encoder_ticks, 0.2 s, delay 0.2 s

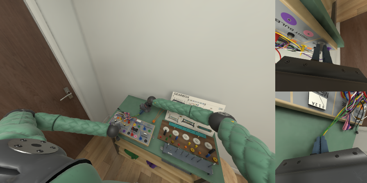R joints 66 10 -99 73 -83 53 -144, 728 228 30, -21 45 -87, -29 82 50, 3. L joints 25 68 -75 131 2 -86 115, 489 399 51, 50 41 -76, -63 77 -1, 11. Torso joints 898. Camera 143 37 828, 72 28 -63, 36 -93 0
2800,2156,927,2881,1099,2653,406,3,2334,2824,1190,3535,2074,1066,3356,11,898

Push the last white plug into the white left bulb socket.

2800,2155,927,2877,1099,2653,405,0,2334,2819,1183,3521,2076,1077,3357,0,897
